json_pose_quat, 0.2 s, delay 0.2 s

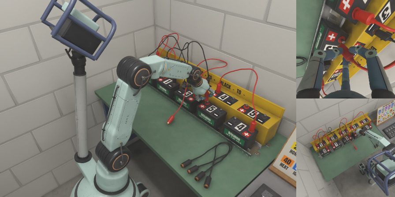R 576 21 174, 56 1 -83, 83 0 56, 20, tips 0 -16 145, 17 8 145, -17 10 146. Base. Camera -265 -626 949, 45 65 -61, 80 -60 -5
{"arm": {"position": [0.576, 0.021, 0.174], "rotation": [0.204, 0.674, 0.678, 0.211], "gripper": 0.020, "thumb": [0.000, -0.016, 0.145], "index": [0.017, 0.008, 0.145], "middle": [-0.017, 0.010, 0.146]}, "base": [0.000, 0.000, 0.000]}

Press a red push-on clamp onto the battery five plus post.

{"arm": {"position": [0.596, 0.022, 0.171], "rotation": [0.206, 0.673, 0.677, 0.214], "gripper": 0.005, "thumb": [0.000, -0.001, 0.137], "index": [-0.012, 0.000, 0.128], "middle": [0.011, -0.003, 0.128]}}
